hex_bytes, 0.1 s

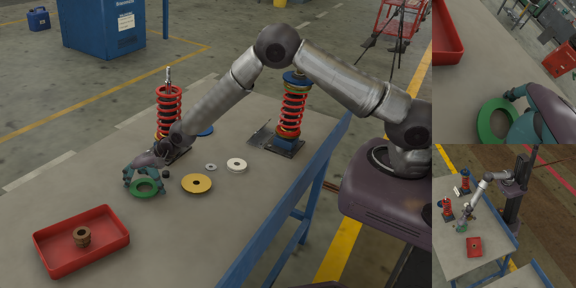R -164 747 879, 0 100 0, -97 0 26, 96, tips 15 -13 123, 24 104 125, 7 107 125, -10 41 66, -21 39 60. Base. Camera 1502, 4 55 84, 100 -7 0

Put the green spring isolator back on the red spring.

8008008008008008000008008268068017D78018007DA800800800800800800800800800800
